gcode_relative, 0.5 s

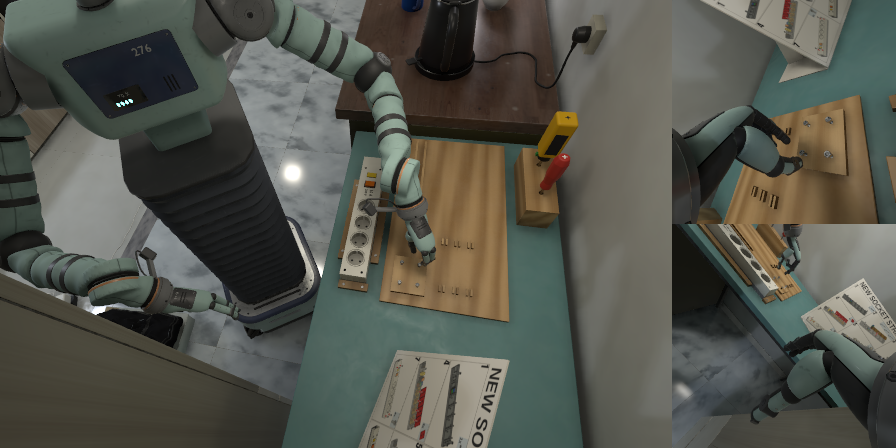R 439 -50 109, 0 0 -100, 47 88 0, 81, tips 13 -10 103, 18 89 104, 3 90 105. L 489 402 62, 4 2 -100, -99 -14 -5, 14, tips 13 -20 105, 13 -56 106, 5 -37 62. Base. Camera 769 163 819, -50 12 -86, 38 92 -9

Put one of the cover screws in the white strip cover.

T1 G91 G1 X-0.3 Y-0.1 Z0.1
T2 G91 G1 X5.2 Y1.6 Z-10.0 A0.1 B-0.3 C-1.4 S10.2
T2 M100 (thumb) 0.1 -1.0 -0.1
T2 M100 (index) 0.3 -0.5 -0.1
